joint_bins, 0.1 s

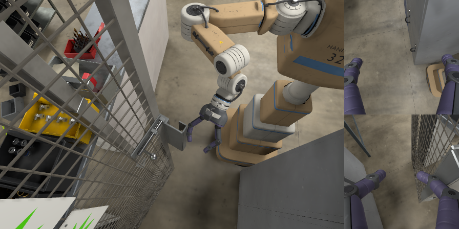R joints 84 82 -78 129 -71 -44 -111, 441 -489 1251, 73 -29 -62, -46 -88 -13, 50, tips 0 -34 146, 0 33 147. L joints 169 2 62 123 84 45 -147, 171 513 1458, 63 2 -78, -10 -99 -10, 126, tips 0 75 146, 0 -74 147. Torso joints 730. Camera 611 -518 1894, -38 -12 -92, -19 98 -5

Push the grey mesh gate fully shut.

126 136 129 125 130 129 126 105 128 128 128 128 128 128 128 128 128 128 128 128 128 255 128 128 128 128 128 128 128
